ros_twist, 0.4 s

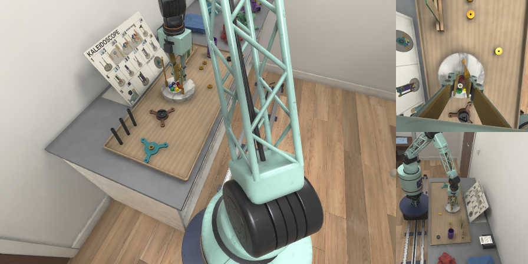R 719 -233 86, 0 0 -100, -94 -34 0, 19. Base. Camera 38 166 718, 46 -35 -82, -61 -79 0

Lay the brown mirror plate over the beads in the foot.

twist: {linear: {x: 0.000, y: 0.001, z: 0.217}, angular: {x: 0.00, y: 0.00, z: 0.00}}
gripper: {position: 0.019}
cmd_vel: {linear: {x: 0.000, y: 0.000}, angular: {z: 0.000}}
